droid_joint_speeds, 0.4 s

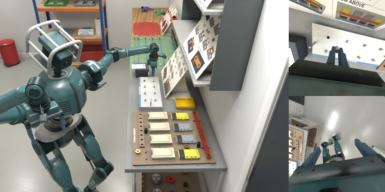R joints 150 58 -111 100 -53 114 -118, 349 -306 402, 0 1 -100, -30 -95 -1, 110. L joints 99 115 -91 69 -96 96 -9, 129 746 121, 0 -2 -100, 61 -79 1, 11. Torso joints 395. Base. Camera 1092 -704 1094, -48 67 -56, 81 59 1

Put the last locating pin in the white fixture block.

[0.00, 0.00, 0.00, -0.01, 0.00, 0.00, 0.00, 0.00, 0.15, -0.14, -0.46, -0.52, 0.11, -0.33, -0.35, 1.00, -0.002, 0.000, 0.000, 0.000]
